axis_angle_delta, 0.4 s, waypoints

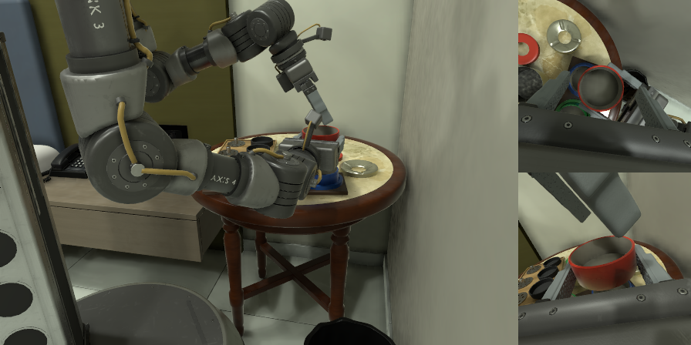R 496 -8 270, 72 69 0, 69 -72 0, 78. L 494 -11 333, 46 -19 -87, -38 -93 0, 96. Base. Camera 56 -697 532, 36 85 -38, 91 -40 -4

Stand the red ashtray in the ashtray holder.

right position: 0.0 -0.1 0.0; gripper: 6.8
left position: 0.0 0.1 -4.4
base: 0.0 0.0 0.0
